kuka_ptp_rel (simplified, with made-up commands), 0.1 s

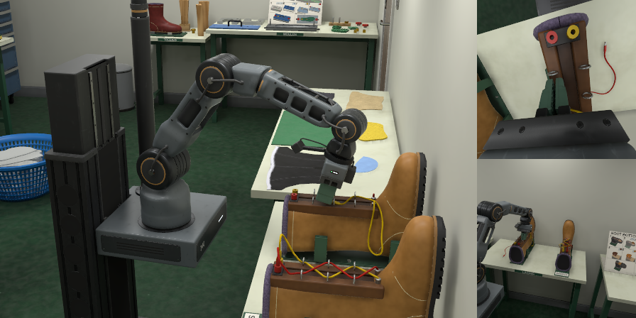R joints 9 27 84 -3 84 -11, 508 -84 170, -25 -1 -97, -5 100 0, 3. Torso joints 369. Base. Camera 668 -1458 799, -25 90 -36, 96 26 0

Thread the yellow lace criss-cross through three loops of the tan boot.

PTP_REL {A1 0.24, A2 1.07, A3 -1.55, A4 1.36, A5 2.96, A6 4.34}
GRIP(0.0)
